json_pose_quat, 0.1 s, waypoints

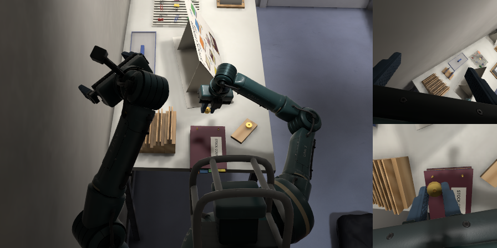R 514 -290 148, 21 12 -97, -44 -88 -20, 24. L 411 91 651, 85 4 -52, 16 -97 17, 110. Base. Camera -208 305 1331, 48 -34 -81, -55 -83 1
{"right": {"position": [0.514, -0.290, 0.148], "rotation": [0.084, -0.964, 0.235, -0.086], "gripper": 0.024}, "left": {"position": [0.411, 0.091, 0.651], "rotation": [0.038, 0.866, 0.111, 0.486], "gripper": 0.110}, "base": [0.000, 0.000, 0.000]}

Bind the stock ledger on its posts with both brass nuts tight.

{"right": {"position": [0.522, -0.262, 0.096], "rotation": [0.017, -1.000, 0.002, -0.017], "gripper": 0.001}, "left": {"position": [0.412, 0.091, 0.650]}}
